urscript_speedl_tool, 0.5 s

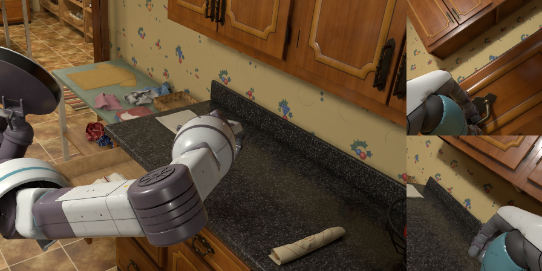R 123 748 1272, 15 95 28, 45 -32 84, 27, tips 21 34 153, 29 82 154, 6 81 155. L -526 1204 1565, 60 67 42, -55 74 -38, 2, tips 22 -49 154, 30 -72 155, 5 -71 155. Base. Camera 1957, 3 47 88, 100 -6 0

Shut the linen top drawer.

speedl(in_tool([0.000, 0.000, 0.000, 0.00, 0.00, 0.00]), a=5) # right
rq_move(198) # right
set_thumb([0.000, 0.000, 0.000]) # right
set_index([0.000, 0.000, 0.000]) # right
set_middle([0.000, 0.000, 0.000]) # right
speedl(in_tool([0.000, 0.000, 0.000, 0.00, 0.00, 0.00]), a=5) # left
rq_move(255) # left
set_thumb([0.008, -0.054, -0.027]) # left
set_index([-0.002, 0.042, -0.018]) # left
set_middle([0.002, 0.022, -0.008]) # left
set_base([0.000, 0.000, 0.000])
